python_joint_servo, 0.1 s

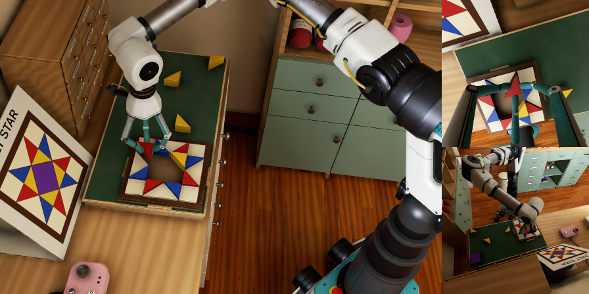R joints -2 101 -11 90 -78 74 -1, 425 -563 94, 0 1 -100, -100 1 0, 22, tips 0 -17 199, 14 8 199, -16 9 199. Torso joints 309. Base. Camera 855 156 1165, -43 -44 -79, -77 63 6
arm.servo_j([-0.032, 1.771, -0.189, 1.573, -1.365, 1.284, -0.026])
arm.gripper.move(0.022)
arm.move_thumb(0.000, -0.017, 0.199)
arm.move_index(0.014, 0.008, 0.199)
arm.move_middle(-0.016, 0.009, 0.199)
torso.move(0.309)
base.move(0.000, 0.000, 0.000)

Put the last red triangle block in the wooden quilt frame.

arm.servo_j([-0.100, 1.751, -0.143, 1.566, -1.390, 1.264, -0.012])
arm.gripper.move(0.007)
arm.move_thumb(0.000, -0.011, 0.197)
arm.move_index(0.004, 0.002, 0.195)
arm.move_middle(-0.006, 0.004, 0.196)
